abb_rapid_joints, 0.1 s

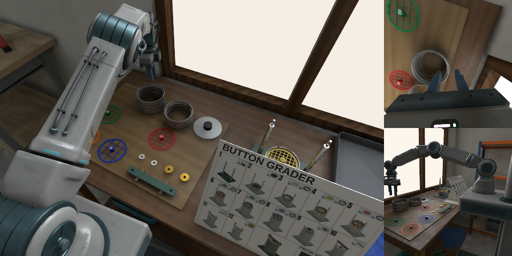R joints -4 69 22 51 -23 64 -80, 733 159 138, 0 0 -100, 98 22 0, 33. Torso joints 588. Base. Camera 59 -264 753, 59 21 -78, 35 -94 2
MoveAbsJ [-4.5,68.5,21.7,50.9,-22.5,64.0,-79.6], vmax, fine, tool0;
g_MoveTo 32.7;
Set_torso [588.0];
Set_base [0.0,0.0,0.0];

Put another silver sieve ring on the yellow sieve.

MoveAbsJ [-4.5,69.0,21.6,50.7,-22.6,63.7,-79.6], vmax, fine, tool0;
Set_base [0.2,0.0,0.0];
